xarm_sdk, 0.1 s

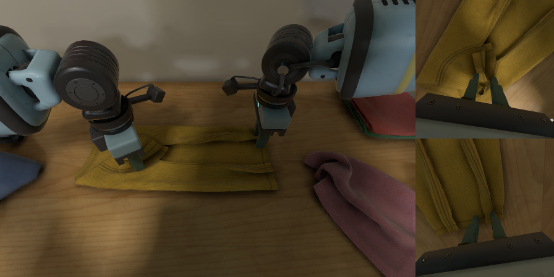R 513 -126 26, 0 0 -100, 100 -2 0, 26. L 449 155 32, 0 -1 -100, -88 -48 0, 26. Base. Head 0 52. Camera 221 0 396, 62 0 -79, 0 -100 0
right.set_servo_cartesian([513.3, -125.7, 26.5, -179.9, -0.1, 88.9])
right.set_gripper_position(197)
left.set_servo_cartesian([449.2, 155.2, 32.1, 179.8, -0.4, -61.5])
left.set_gripper_position(203)
base.move(0.0, 0.0, 0.0)
head.move(-0.1, 51.9)

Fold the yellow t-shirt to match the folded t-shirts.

right.set_servo_cartesian([498.4, -125.7, 27.5, -179.8, -0.1, 88.9])
left.set_servo_cartesian([438.2, 151.2, 33.1, 179.6, -0.4, -61.5])
base.move(-0.1, 0.1, 0.0)
